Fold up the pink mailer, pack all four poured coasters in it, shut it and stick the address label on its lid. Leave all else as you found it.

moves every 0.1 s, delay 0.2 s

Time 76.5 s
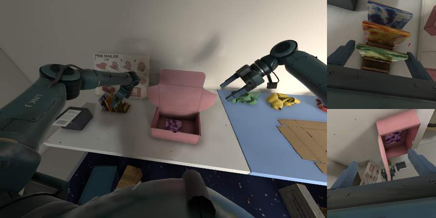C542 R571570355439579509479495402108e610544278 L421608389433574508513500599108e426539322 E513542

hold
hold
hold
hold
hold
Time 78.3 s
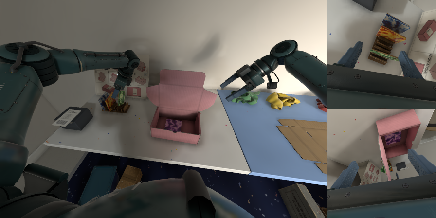C542 R571570355439579509479495402108e610544278 L433586379444583506492488599080e418525318 E513542

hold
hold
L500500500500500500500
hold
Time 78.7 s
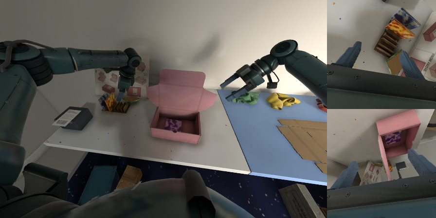C542 R571570355439579509479495402108e610544278 L438585374450587505481483597084e416525317 E513542

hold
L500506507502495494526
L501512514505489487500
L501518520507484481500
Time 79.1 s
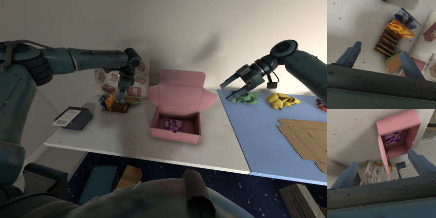C542 R571570355439579509479495402108e610544278 L438585374450587505481483597084e416525317 E513542

L502520523508481478500
L502520525508480476500
L503519527508480476500
L502519527509480476500
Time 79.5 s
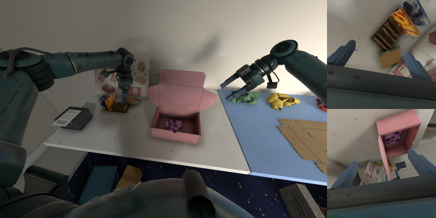C542 R571570355439579509479495402108e610544278 L439592381472596505456482588110e413530317 E513542

L502519526509480477500
L502516523508483480500
L502512519506487484500
L501506511504492490500
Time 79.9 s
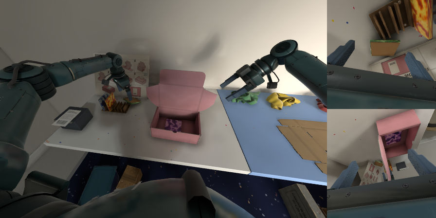C542 R571570355439579509479495402108e610544278 L439600393503599514428492569110e410538316 E513542

L500502504
hold
hold
L502512502e505501503
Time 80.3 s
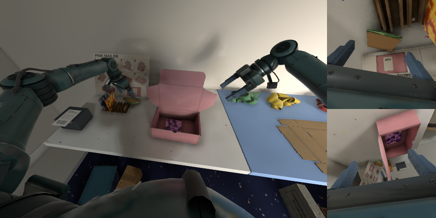C542 R571570355439579509479495402108e610544278 L440603398515597521419500558110e409541316 E513542

L503523505
L505531507
L505533508
L504529506
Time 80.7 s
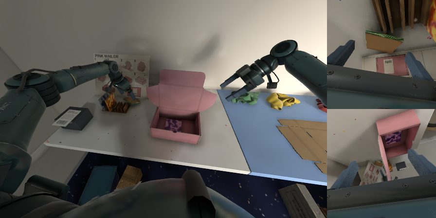C542 R571570355439579509479495402108e610544278 L440608399515597521419500559110e411543317 E513542

L503522505500500500500
L502512503
hold
hold
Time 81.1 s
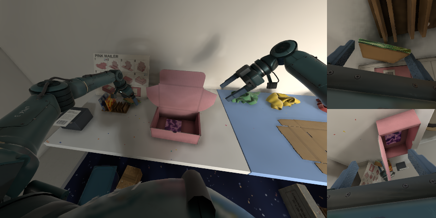C542 R571570355439579509479495402108e610544278 L442620401515597521419500559110e418550319 E513542

hold
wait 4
L500500501500500500472
hold
L500500500
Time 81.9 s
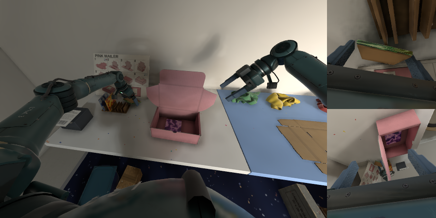C542 R571570355439579509479495402108e610544278 L442621402515597521419500559110e419550319 E513542

hold
hold
hold
hold
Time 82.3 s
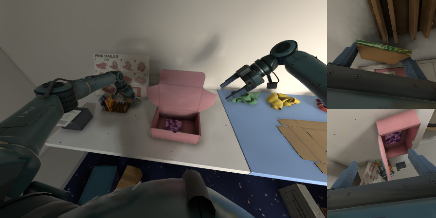C542 R571570355439579509479495402108e610544278 L442621402515597521419500559090e419550319 E513542

L500500500500500500490
L499498498
L497496496
L494490493
L492483490
L491473489
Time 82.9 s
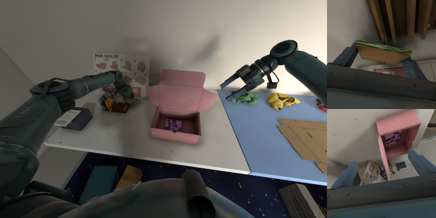C542 R571570355439579509479495402108e610544278 L441620401515597521419500559090e417550319 E513542

L493465490e481479492
L495463492
L495465493
L496475495
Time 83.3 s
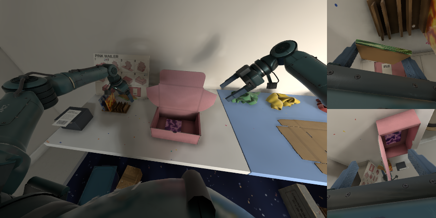C542 R571570355439579509479495402108e610544278 L438608397515597521419500559090e408544315 E513542

L498488498
hold
hold
hold
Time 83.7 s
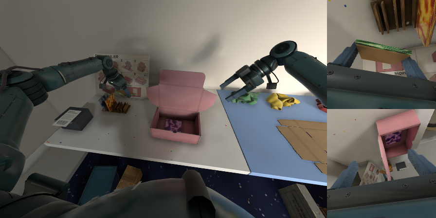C542 R571571355439579509479495402108e610544278 L437600395515597521419500559090e405539313 E513542

hold
L505495487501498500500
L511490472503496500500
L514486460504494499500
L516486454503493498500
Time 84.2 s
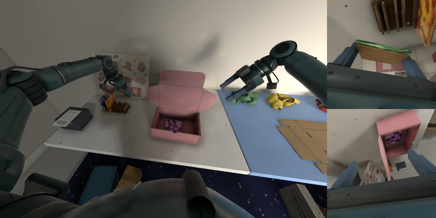C542 R571571355439579509479495402108e610544278 L438599393515597521418500558090e403539312 E513542

L519486452503493498500e476493477
L522486453503493498500e482494481
L528488455503492498500e490494488
L535492460503492498500
